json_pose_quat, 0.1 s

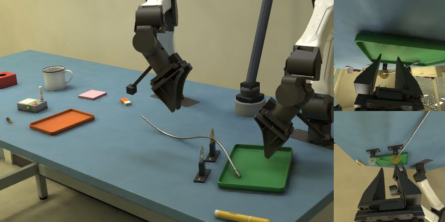R 387 57 140, -15 62 -77, -90 -40 -15, 34. L 259 281 28, 35 -52 -78, 87 48 7, 41. Camera 1336 1107 634, -62 -71 -34, -74 67 -6
{"right": {"position": [0.387, 0.057, 0.140], "rotation": [0.241, -0.803, 0.491, 0.238], "gripper": 0.034}, "left": {"position": [0.259, 0.281, 0.028], "rotation": [0.302, 0.490, 0.806, -0.139], "gripper": 0.041}}

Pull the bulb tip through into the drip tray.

{"right": {"rotation": [0.241, -0.802, 0.491, 0.237], "gripper": 0.033}, "left": {"position": [0.256, 0.281, 0.028], "rotation": [0.296, 0.488, 0.808, -0.144]}}
